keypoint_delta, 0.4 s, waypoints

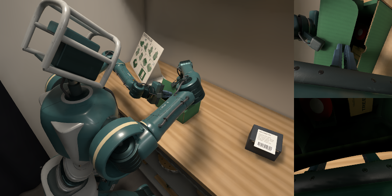R 229 608 838, 20 96 18, -66 0 75, 70. L 105 551 756, 81 43 41, -33 90 -29, 7. Base. Camera 687, -2 60 80, 100 3 0

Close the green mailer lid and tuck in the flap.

R492518494523489520524489520 L492530493513470509505479503 B500500500
